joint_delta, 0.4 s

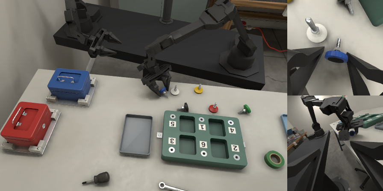R joints 29 11 131 105 65 42, 313 -125 121, -4 98 -18, 100 2 -9, 66. L joints 54 41 70 -25 83 -60, 412 134 13, 22 42 -88, 87 -49 -1, 48. Camera 1025 223 748, -60 -18 -78, -31 95 2

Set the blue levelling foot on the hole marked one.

L539557447394588541500
